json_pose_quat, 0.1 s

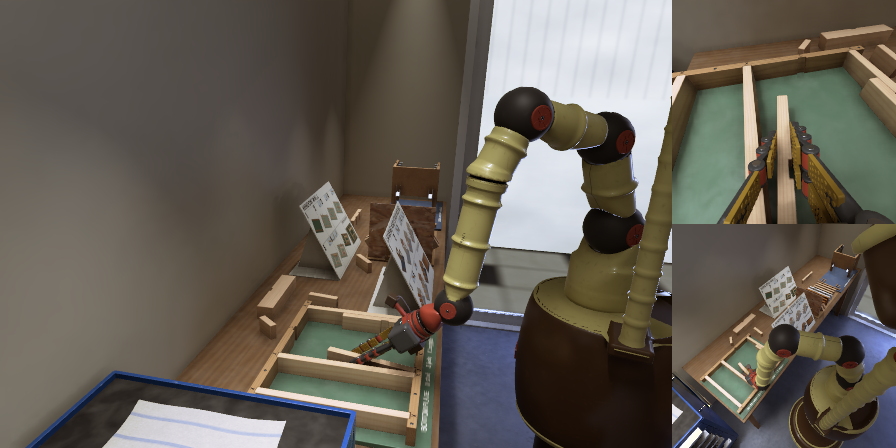R 522 325 851, 74 5 -67, 7 -100 0, 18. Base. Camera 112 1254 1506, 44 -85 -30, -88 -47 2
{"arm": {"position": [0.522, 0.325, 0.851], "rotation": [0.014, -0.912, -0.033, -0.408], "gripper": 0.018}, "base": [0.000, 0.000, 0.000]}

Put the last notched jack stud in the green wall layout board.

{"arm": {"rotation": [0.013, -0.913, -0.033, -0.407], "gripper": 0.033}}
